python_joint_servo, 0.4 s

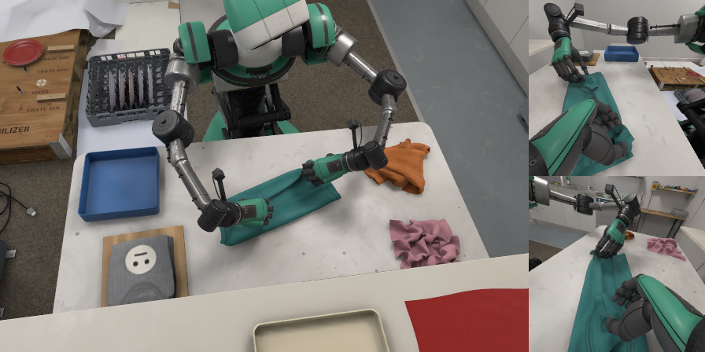R joints 106 24 -63 43 113 -102 -47, 636 -139 58, -46 8 -89, 16 99 0, 31, tips 15 24 124, 21 70 125, 4 70 126, -13 70 122, -27 72 109. L joints 96 38 -65 80 122 -89 -24, 532 81 48, -58 -11 -81, -20 98 1, 30, tips 15 -24 124, 21 -69 125, 4 -70 125, -13 -70 122, -28 -72 110. Torso joints 60. Base. Camera 1168 -263 1093, -51 15 -85, 25 97 2
right.servo_j([1.843, 0.422, -1.096, 0.751, 1.975, -1.784, -0.818])
right.gripper.move(0.031)
right.move_thumb(0.015, 0.024, 0.124)
right.move_index(0.021, 0.070, 0.125)
right.move_middle(0.004, 0.070, 0.126)
right.move_ring(-0.013, 0.070, 0.122)
right.move_little(-0.027, 0.072, 0.109)
left.servo_j([1.684, 0.670, -1.133, 1.405, 2.133, -1.562, -0.414])
left.gripper.move(0.030)
left.move_thumb(0.015, -0.024, 0.124)
left.move_index(0.021, -0.069, 0.125)
left.move_middle(0.004, -0.070, 0.125)
left.move_ring(-0.013, -0.070, 0.122)
left.move_little(-0.028, -0.072, 0.110)
torso.move(0.060)
base.move(0.000, 0.000, 0.000)

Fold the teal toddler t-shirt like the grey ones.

right.servo_j([1.880, 0.382, -1.096, 0.668, 1.966, -1.814, -0.842])
right.move_thumb(0.015, 0.025, 0.124)
left.servo_j([1.706, 0.648, -1.125, 1.363, 2.135, -1.588, -0.415])
left.move_thumb(0.015, -0.025, 0.124)
left.move_index(0.021, -0.070, 0.126)
left.move_little(-0.027, -0.071, 0.109)
